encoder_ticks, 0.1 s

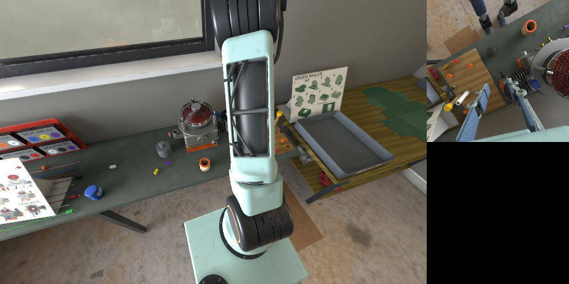R joints 3 32 -30 92 18 61 -25, 502 -221 1047, 0 1 -100, 24 97 1, 47. Torso joints 410. Base. Camera -9 111 1538, 57 -20 -79, -33 -94 0
2086,2417,1702,3098,2257,2739,1763,47,410,0,0,2048

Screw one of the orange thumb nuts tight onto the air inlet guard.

2165,2435,1724,3094,2250,2718,1626,47,410,0,0,2048
